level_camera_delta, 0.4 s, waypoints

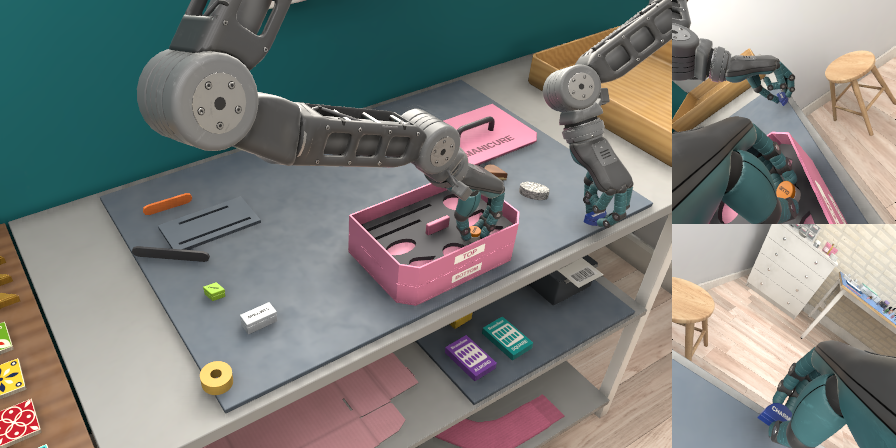R 454 755 936, 1 100 0, 52 0 -85, 16, tips 15 32 124, 23 63 125, 6 63 125, -11 43 56. L 223 721 849, 2 100 -2, -85 0 -53, 14, tips 14 -31 124, 24 -59 126, 6 -61 125, -10 -43 56. Base. Camera 1560, 0 64 77, 100 0 0

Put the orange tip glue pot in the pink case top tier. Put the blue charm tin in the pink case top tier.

R500500500500499501486t502512497i499494498m500494497r500500500 L499500500500500500509t500504500i500495500m500495500r500501501 B500500500
